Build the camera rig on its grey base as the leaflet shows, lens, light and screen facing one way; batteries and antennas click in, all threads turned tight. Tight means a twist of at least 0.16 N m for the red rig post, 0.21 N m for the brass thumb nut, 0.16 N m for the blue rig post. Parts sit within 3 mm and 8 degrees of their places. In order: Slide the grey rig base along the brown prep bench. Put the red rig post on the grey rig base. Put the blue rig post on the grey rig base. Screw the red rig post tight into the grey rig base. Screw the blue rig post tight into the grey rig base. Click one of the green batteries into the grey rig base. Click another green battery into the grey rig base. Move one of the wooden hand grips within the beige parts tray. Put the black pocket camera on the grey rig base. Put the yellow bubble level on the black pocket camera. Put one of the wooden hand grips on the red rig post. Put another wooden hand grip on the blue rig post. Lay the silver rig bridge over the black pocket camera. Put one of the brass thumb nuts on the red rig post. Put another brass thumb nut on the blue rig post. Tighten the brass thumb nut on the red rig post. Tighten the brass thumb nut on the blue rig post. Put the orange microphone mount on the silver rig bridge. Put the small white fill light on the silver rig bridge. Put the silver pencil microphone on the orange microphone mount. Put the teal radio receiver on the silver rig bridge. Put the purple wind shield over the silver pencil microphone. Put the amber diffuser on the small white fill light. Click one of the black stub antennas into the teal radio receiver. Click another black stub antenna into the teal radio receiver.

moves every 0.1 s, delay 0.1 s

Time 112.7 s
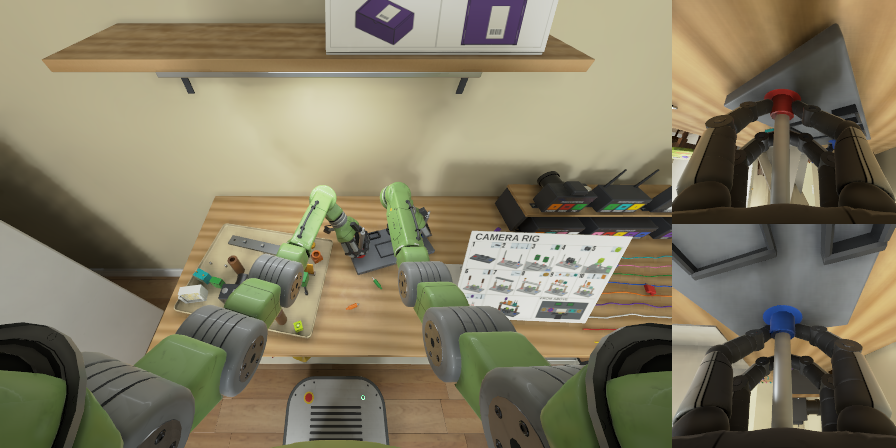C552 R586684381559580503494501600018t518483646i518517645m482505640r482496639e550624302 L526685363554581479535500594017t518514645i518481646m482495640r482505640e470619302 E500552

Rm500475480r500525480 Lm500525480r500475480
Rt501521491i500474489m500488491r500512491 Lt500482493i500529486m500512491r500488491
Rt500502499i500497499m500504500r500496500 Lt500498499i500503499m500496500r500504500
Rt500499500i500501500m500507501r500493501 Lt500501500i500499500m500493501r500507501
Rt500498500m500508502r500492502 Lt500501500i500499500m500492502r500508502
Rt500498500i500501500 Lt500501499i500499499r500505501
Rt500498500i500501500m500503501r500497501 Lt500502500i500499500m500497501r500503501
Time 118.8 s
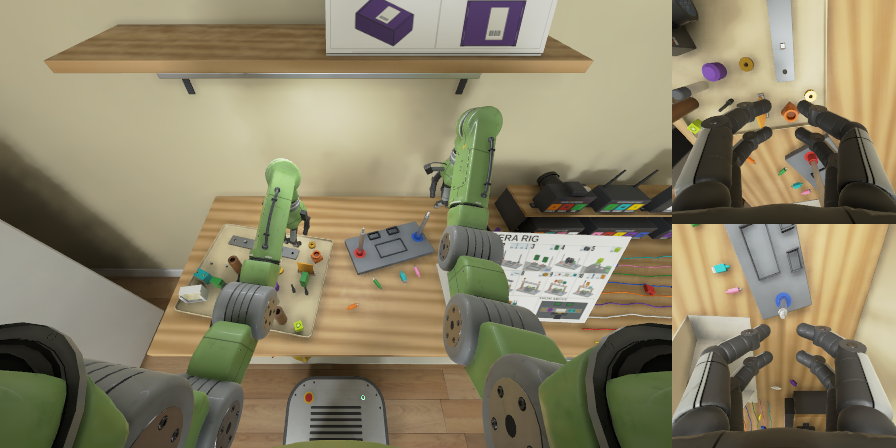C552 R586639381500600500498500600028t518478647i518522647m482522647r482478647e567604310 L470660360500600500536500593028t518522647i518478646m482478647r482522647e457617285 E500552

B477531500
B470539500
R493494493 B466545500
B463549500
B463549500
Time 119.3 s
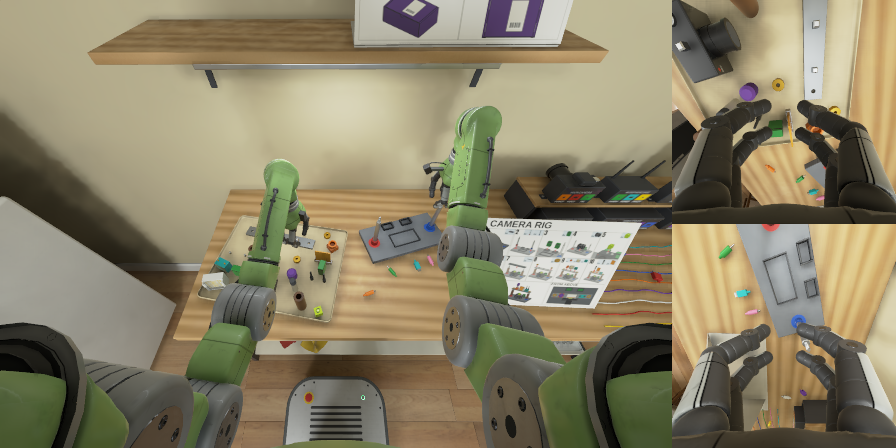C552 R586639381500600500498500600028t518478647i518522647m482522647r482478647e565604309 L470659360501600500536500593028t518522647i518478646m482478647r482522647e456617284 E500552

B465546500
B470541500
B475533500
B481524500
B489514500
